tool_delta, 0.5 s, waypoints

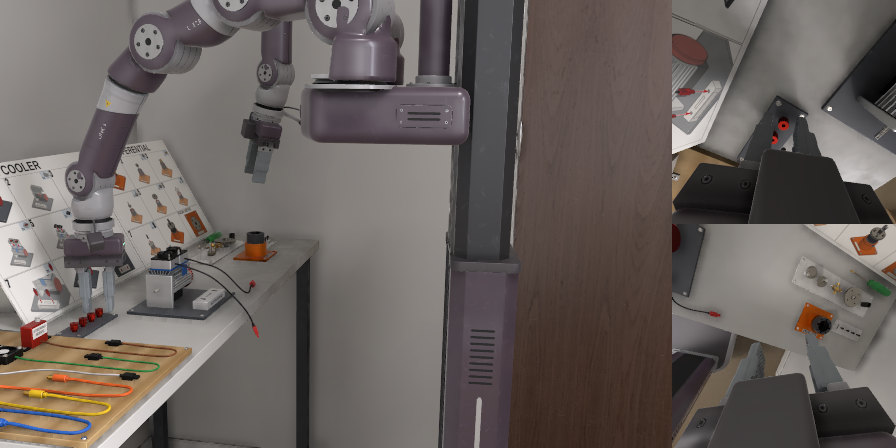R -177 174 1505, -22 96 15, -38 -22 90, 52. L -415 370 1154, 1 100 1, 98 -1 18, 27. Base. Camera 1159, 0 19 98, 100 -1 0

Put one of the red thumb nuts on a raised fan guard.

R500499501 L499500505500500500482 B500500500
